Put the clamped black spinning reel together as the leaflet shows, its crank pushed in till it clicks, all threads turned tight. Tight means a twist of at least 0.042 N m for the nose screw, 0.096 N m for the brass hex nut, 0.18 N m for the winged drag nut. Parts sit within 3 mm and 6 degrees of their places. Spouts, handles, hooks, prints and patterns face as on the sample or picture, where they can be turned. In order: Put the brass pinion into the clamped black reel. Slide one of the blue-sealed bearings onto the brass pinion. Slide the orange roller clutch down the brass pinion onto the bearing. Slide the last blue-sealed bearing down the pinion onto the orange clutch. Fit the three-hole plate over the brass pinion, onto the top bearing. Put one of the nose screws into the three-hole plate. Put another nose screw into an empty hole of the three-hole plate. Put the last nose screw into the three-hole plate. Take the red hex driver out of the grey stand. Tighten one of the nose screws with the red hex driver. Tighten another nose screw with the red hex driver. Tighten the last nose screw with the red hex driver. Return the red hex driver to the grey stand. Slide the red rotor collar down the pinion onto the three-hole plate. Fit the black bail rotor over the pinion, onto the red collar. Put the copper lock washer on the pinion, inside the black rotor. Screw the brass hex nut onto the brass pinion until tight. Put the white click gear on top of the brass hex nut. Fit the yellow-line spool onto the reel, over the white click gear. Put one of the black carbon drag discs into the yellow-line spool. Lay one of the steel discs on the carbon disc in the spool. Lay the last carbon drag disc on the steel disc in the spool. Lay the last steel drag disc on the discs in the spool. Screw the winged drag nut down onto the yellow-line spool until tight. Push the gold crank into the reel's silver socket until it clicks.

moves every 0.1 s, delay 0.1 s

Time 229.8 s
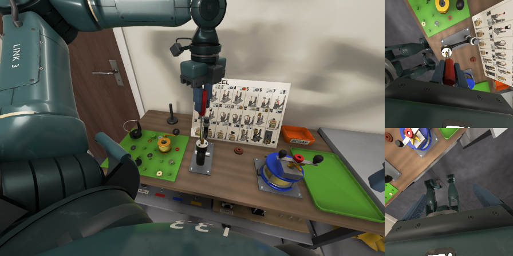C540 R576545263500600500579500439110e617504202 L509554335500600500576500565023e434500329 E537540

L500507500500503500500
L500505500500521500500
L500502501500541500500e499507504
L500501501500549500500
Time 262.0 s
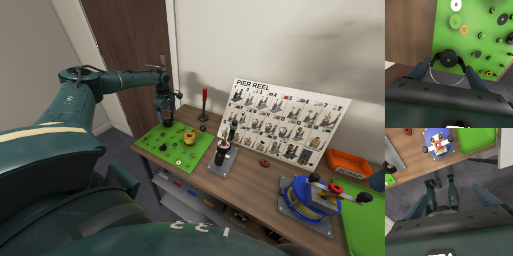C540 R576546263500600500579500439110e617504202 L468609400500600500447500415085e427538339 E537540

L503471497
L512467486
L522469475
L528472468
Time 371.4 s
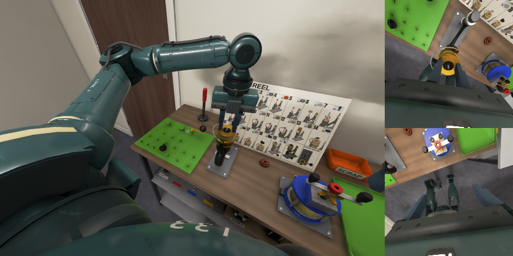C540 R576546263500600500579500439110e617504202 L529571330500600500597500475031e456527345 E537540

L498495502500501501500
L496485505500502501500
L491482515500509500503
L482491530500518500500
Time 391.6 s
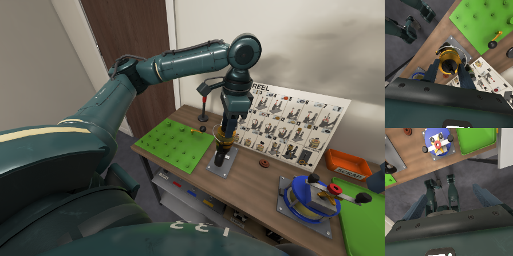C540 R576546263500600500579500439110e617504202 L529571329500600500500500600045e458534346 E537540

L500500500500448500500
L500499500500446500500
L500500500499446500500
L500500500500446500500e498493499
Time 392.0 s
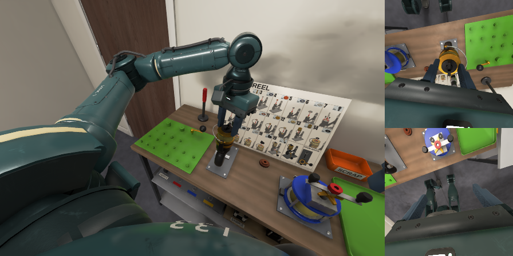C540 R576546263500600500579500439110e617504202 L529570329500600500433500575045e457532345 E537540

L500500500500446500500
L500499499500446500500
L501500500500446500500
L501500500500445500500e499494499
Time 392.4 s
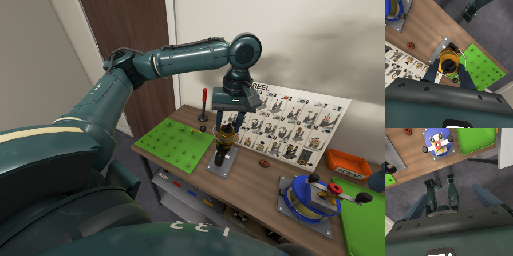C540 R576546263500600500579500439110e617504202 L529570329500600499400500502045e457530345 E537540

L500500500500445500500
L500500500500446500500
L500500501500446500500e498494499
L500500501499446500500
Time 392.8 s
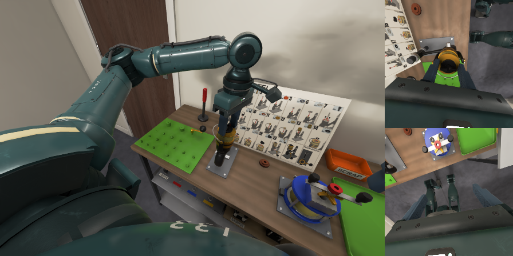C540 R576546263500600500579500439110e617504202 L529570329500600500431500427045e456528345 E537540

L500500500499446500500
L500500500500446501500e500491498
L500499500500447501500
L500499500500446500500
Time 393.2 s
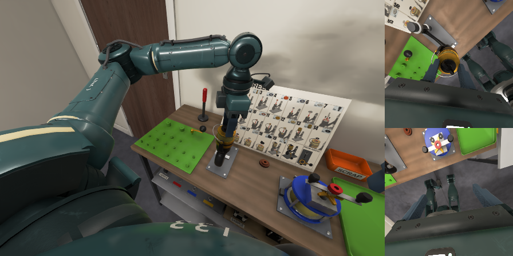C540 R576546263500600500579500439110e617504202 L529570329500600500506500400045e456525344 E537540

L500500500500446500500
L500500501500445500500e499493498
L500500500500446500500
L500500500500446500500
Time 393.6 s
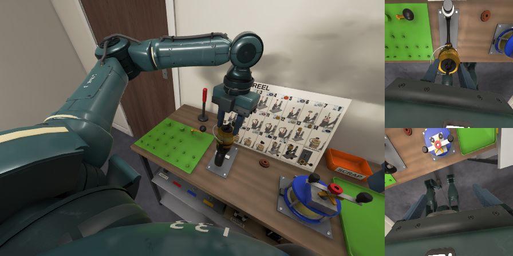C540 R576546263500600500579500439110e617504202 L529570330499600500578500437045e456522343 E537540

L500500500500446500500e499492498
L500500500500446500500
L499500500500446500500
L499500500500446500500e499492497
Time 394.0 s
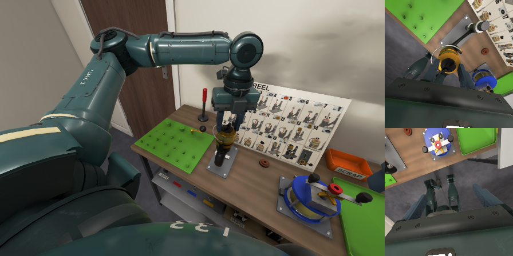C540 R576546263500600500579500439110e617504202 L529570330499600500599501514045e455519343 E537540

L500500500500446500500
L500499500500450500500
L500499500500469500500
L500500500500489500500
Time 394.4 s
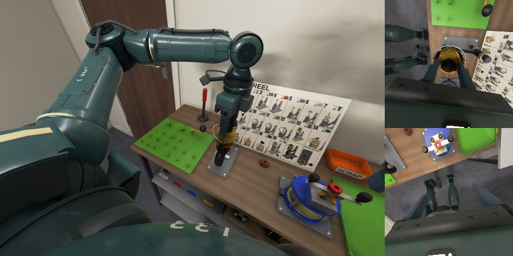C540 R576546263500600500579500439110e617504202 L529570330499600500559501581045e455516342 E537540

hold
hold
L500500500500500500460
L500500500500500500460
L500500500500500500460
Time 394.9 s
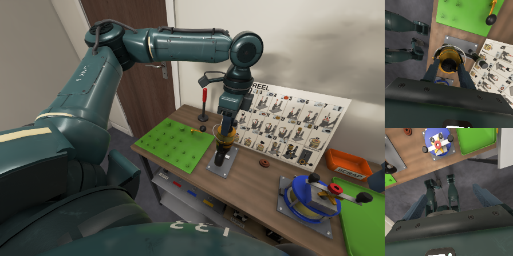C540 R576546263500600500579500439110e617504202 L529570330499600500550501587044e455516342 E537540

L500500500500501500465
L500500500500504500500
L500500500500523500500
L500500500500543500500e501503501
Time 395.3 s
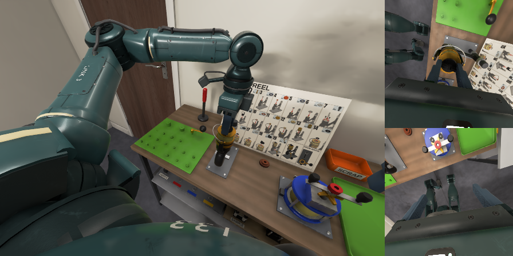C540 R576546263500600500579500439110e617504202 L529570330499600500552501585034e455516342 E537540

L500500500500552500500
L500501500500553500500
L500501500500554500500
L500501500500555500500e500506502
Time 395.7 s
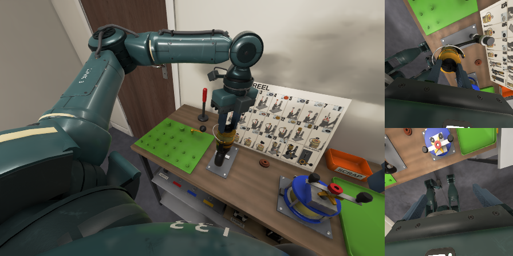C540 R576546263500600500579500439110e617504202 L529570330499600500596501529034e455519343 E537540

L500501500500554500500
L500501500500554500500
L500501500500554500500
L500501500500555500500e499504501
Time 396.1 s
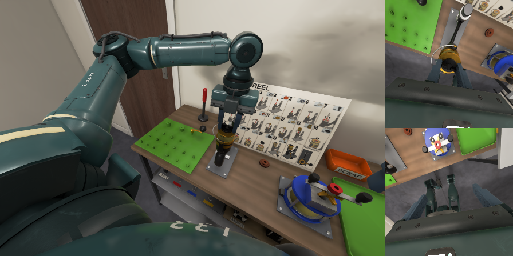C540 R576546263500600500579500439110e617504202 L529570330499600500586501449034e456522344 E537540

L500501500500554500500
L500501500499554500500
L500501500499554500500
L500501500500555500500e500505501
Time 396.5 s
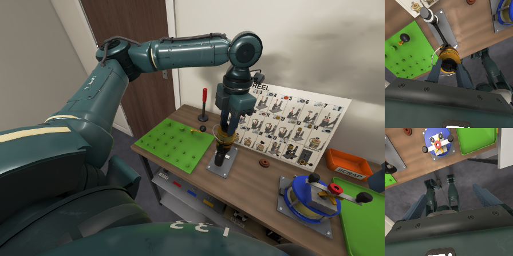C540 R576546263500600500579500439110e617504202 L529570330500600500522500402034e456524344 E537540

L500501500500554500500
L500501500499553500500
L500501500499554500500
L500501500500554500500e501504501
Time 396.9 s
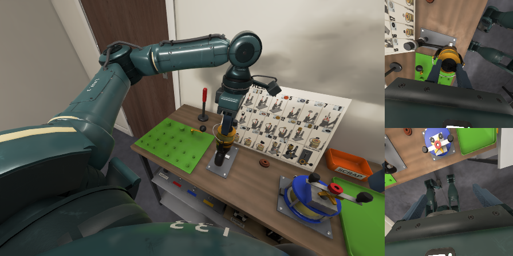C540 R576546263500600500579500439110e617504202 L529570330500600500443500418034e456527345 E537540

L500501500500554500500
L500501500500554500500
L500501500500554500500e502503500
L500501499500554500500
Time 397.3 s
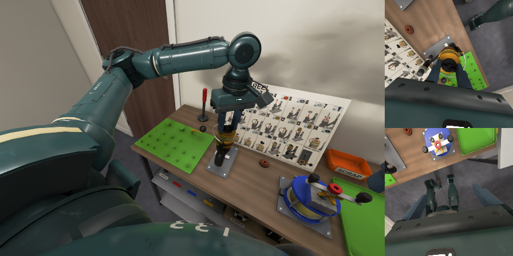C540 R576546263500600500579500439110e617504202 L529570330500600500401500486034e456530345 E537540

L500501499500554500500
L500501499500555500500
L500501499500555500500e501505501
L500501499500554500500
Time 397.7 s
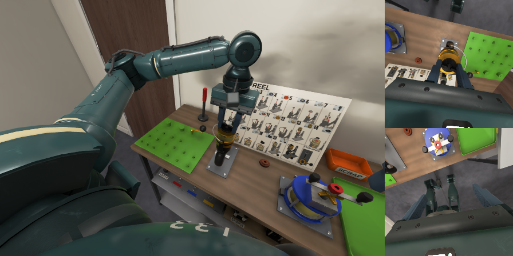C540 R576546263500600500579500439110e617504202 L529570330500600499423500564034e457532345 E537540

L500501499500554500500
L500501499500551500511e502502500
L500501500500532500500
L500500500
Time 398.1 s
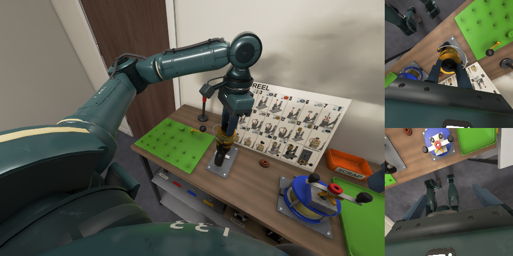C540 R576546263500600500579500439110e617504202 L529570329499600499492501600038e458533346 E537540

hold
L500500500500496500500
L500500500500477500500
L500500500500457500500
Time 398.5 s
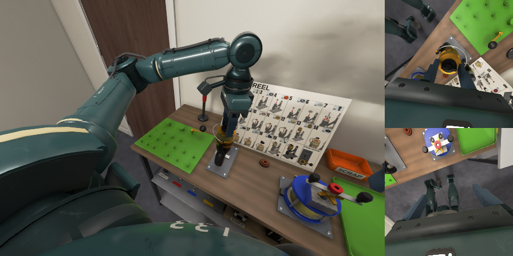C540 R576546263500600500579500439110e617504202 L529570329499600499499501600045e458533346 E537540

L500500500500448500500
L500500500500446500500e499493499
L500500500500446500500
L500500500500446500500
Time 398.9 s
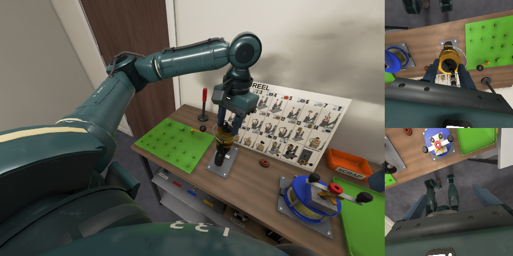C540 R576546263500600500579500439110e617504202 L529570330500600499433500574045e457532345 E537540

L500500500500445500500
L500500500500445501500e499493499
L500500500500446501500
L500500500500445500500
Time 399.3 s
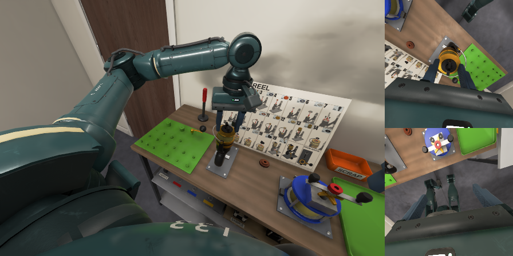C540 R576546263500600500579500439110e617504202 L529570329500600499400500501045e457530345 E537540

L500500500500446500500e498494499
L499500500500446500500
L500500500500446500500
L500500500500446500500
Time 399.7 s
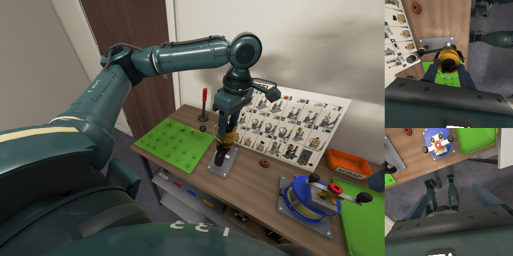C540 R576546263500600500579500439110e617504202 L529570330500600500432500427045e456527345 E537540

L500500500500445500500e499491498
L500500500500445500500
L500499500500446500500
L500500500500446500500
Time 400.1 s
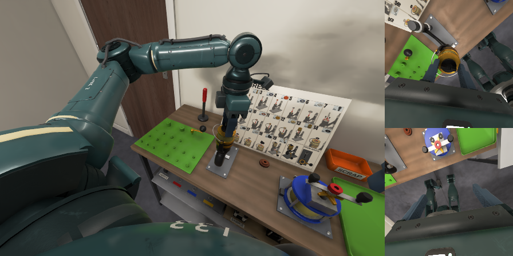C540 R576546263500600500579500439110e617504202 L529570330500600500508500400045e456525344 E537540

L500500500500446500500e499492498
L500500500500446500500
L500500500500446500500
L500500500499446500500
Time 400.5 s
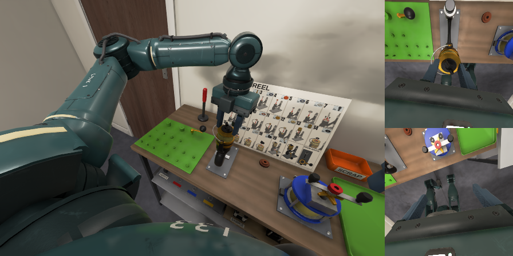C540 R576546263500600500579500439110e617504202 L529570330499600500579501439045e455522344 E537540

L500500500500446500500e499492498
L500500500500446500500
L501500500500446500500
L500500500500446500500e499492497
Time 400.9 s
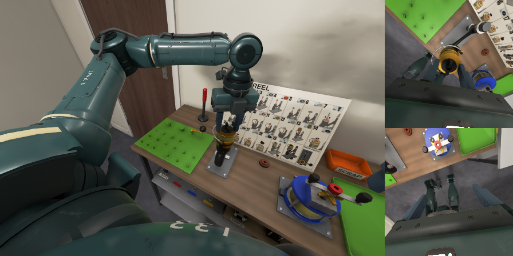C540 R576546263500600500579500439110e617504202 L529570330499600500599501516045e455520343 E537540

L500500500500445500500
L500499500500449500500
L500500500500469500500
L500500500500490500500
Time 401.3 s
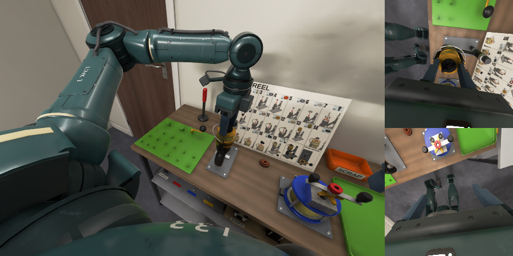C540 R576546263500600500579500439110e617504202 L529570330499600499556501583045e455516342 E537540

hold
hold
hold
L500499500500500500460
L500499500500500500460
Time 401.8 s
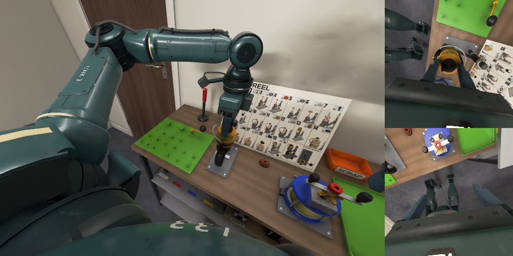C540 R576546263500600500579500439110e617504202 L529570330499600499549501587045e455516342 E537540

L500500500500500500460
hold
L500500500500504500500
L500500500500523500500
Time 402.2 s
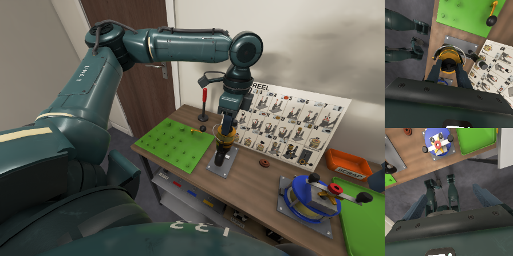C540 R576546263500600500579500439110e617504202 L529570330499600499548501588034e455516342 E537540

L500500499500543500500e500505502
L500500499500552500500
L500500499500554500500e500505502
L500500500500554500500
